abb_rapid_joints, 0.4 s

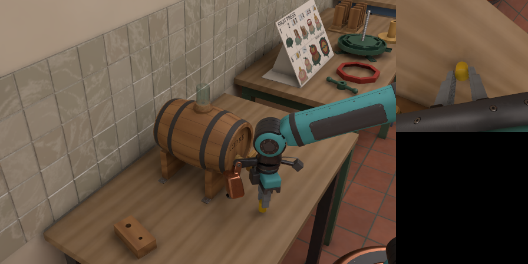R joints -27 -10 126 0 64 -22, 470 207 51, 0 0 -100, -76 65 0, 23. Camera 56 1030 898, 52 -65 -56, -78 -62 -1
MoveAbsJ [-26.9,-9.8,125.5,-0.1,64.2,-22.3], vmax, fine, tool0;
g_MoveTo 23.3;

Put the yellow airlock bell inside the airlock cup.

MoveAbsJ [-27.3,-9.4,113.2,-0.1,76.2,-21.9], vmax, fine, tool0;
g_MoveTo 21.8;
